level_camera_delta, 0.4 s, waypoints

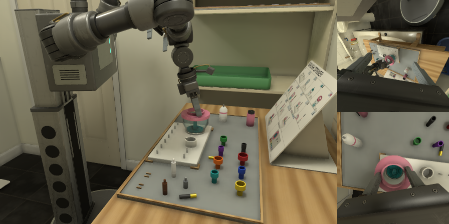R 101 328 912, 27 96 1, 4 0 -100, 67. L -51 108 1210, -7 80 -59, 53 53 66, 110. Base. Camera 440, -1 35 94, 100 2 0

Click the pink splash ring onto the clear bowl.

R501511500501500501490 L505501499500500501500 B500500500
